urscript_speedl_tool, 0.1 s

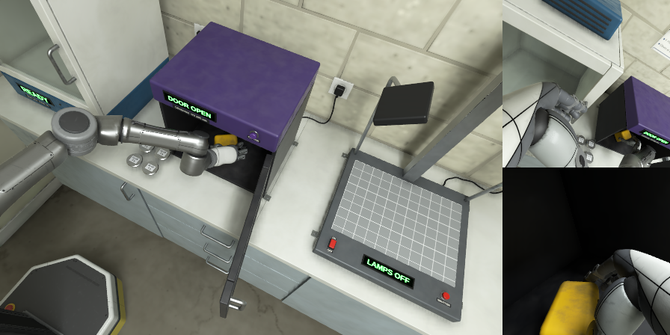R -10 930 679, 0 67 74, 100 -1 1, 99, tips 9 -9 132, 26 105 137, 7 107 136, -10 109 131. L -642 413 592, 81 51 -27, -9 -35 -93, 104, tips 9 10 133, 25 -112 135, 6 -113 135, -11 -113 131. Camera 1021, 7 84 53, 100 -9 0

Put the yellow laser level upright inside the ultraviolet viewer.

speedl(in_tool([-0.033, 0.005, -0.078, 0.00, 0.00, 0.00]), a=5) # right
rq_move(49) # right
set_thumb([0.000, 0.000, 0.000]) # right
set_index([-0.004, 0.014, 0.000]) # right
set_middle([0.000, 0.000, 0.000]) # right
set_ring([0.000, 0.000, 0.000]) # right
speedl(in_tool([0.000, 0.000, 0.000, 0.00, 0.00, 0.00]), a=5) # left
rq_move(0) # left
set_thumb([0.000, 0.000, 0.000]) # left
set_index([0.000, 0.000, 0.000]) # left
set_middle([0.000, 0.000, 0.000]) # left
set_ring([0.000, 0.000, 0.000]) # left
